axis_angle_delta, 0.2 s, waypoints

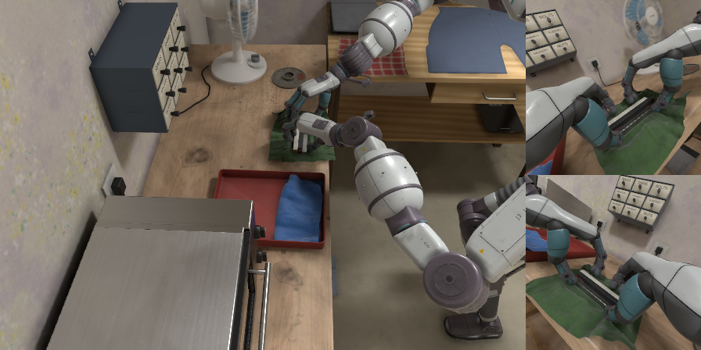R 715 -170 854, 31 33 -89, 85 32 42, 44, tips 21 26 153, 30 90 155, 6 90 155. L 716 -73 857, 31 -33 -89, -86 31 -41, 44, tips 21 -26 153, 30 -90 154, 6 -90 154. Base. Camera 700 984 1855, 9 -67 -74, -100 -9 -4

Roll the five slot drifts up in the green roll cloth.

right position: 0.1 -0.1 -0.3; rotation: 0.38 -0.85 -0.37 0.2; gripper: 4.4; thumb: 0.0 0.0 -0.1
left position: 0.1 -0.1 -0.1; gripper: 4.4; thumb: 0.0 0.0 0.0; index: 0.0 0.0 0.0; middle: 0.0 0.0 0.0
base: 0.0 0.0 0.0
